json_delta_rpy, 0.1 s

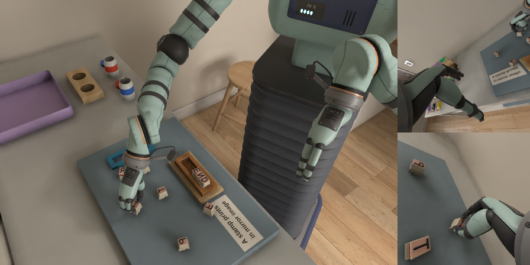R 579 -235 52, 1 -1 -100, 99 11 1, 9, tips 13 23 104, 13 52 105, 5 37 62. L 392 99 260, 0 0 -100, -100 0 0, 81, tips 13 10 103, 18 -89 104, 3 -90 105. Base. Camera 843 122 735, -59 -37 -71, -53 85 0

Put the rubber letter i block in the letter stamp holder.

{"right": {"position": {"x": -1.5, "y": 0.3, "z": 4.6}, "rotation": {"roll": 0.0, "pitch": 0.0, "yaw": -0.3}, "grip": 0.00, "thumb": {"thumb_x": 0.5, "thumb_y": 1.8, "thumb_z": -0.7}, "index": {"index_x": 0.5, "index_y": -1.6, "index_z": -0.4}}}
